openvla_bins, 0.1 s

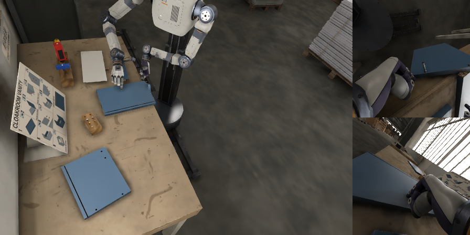R -364 -198 1412, -7 92 38, 22 39 -89, 0, tips 21 44 80, 19 49 125, 6 44 75, -10 41 66, -23 39 60. L -274 -300 1630, -54 74 -40, -32 -62 -72, 0, tips 21 -44 80, 17 -47 124, 6 -44 75, -10 -40 66, -22 -39 60. Base. Camera 1888, 16 -63 -76

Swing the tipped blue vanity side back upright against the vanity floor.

128 128 128 128 128 128 0 128 128 128 128 127 128 128 128 128 128 128 128 128 128 128 128 129 128 128 128 128 0 128 128 128 128 128 128 128 128 128 128 128 128 128 128 128 128 128 128
